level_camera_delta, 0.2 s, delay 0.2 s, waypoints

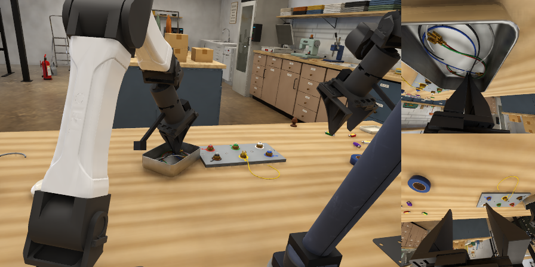R 366 207 645, -24 88 41, -85 1 -52, 73. L -49 319 702, 34 87 36, -73 0 68, 2. Camera 338, 2 35 94, 100 -6 0

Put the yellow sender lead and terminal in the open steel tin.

R500500500500500500500 L500500500501500500520
